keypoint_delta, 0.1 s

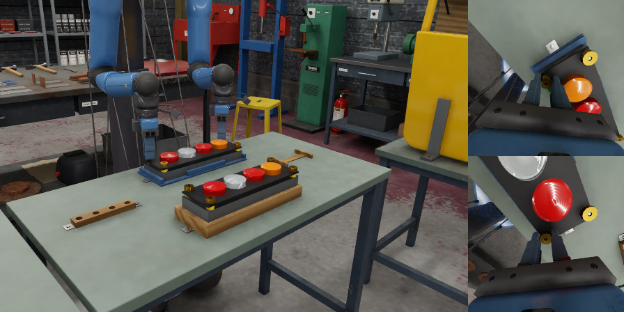R -256 457 1208, 0 100 0, 35 0 -94, 24. L -31 457 1415, 0 100 0, 0 0 -100, 22. Base. Camera 525, 1 35 94, 100 -3 0

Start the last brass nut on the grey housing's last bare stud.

R500501500520500492481500507 L500500500484500510516500490 B500500500
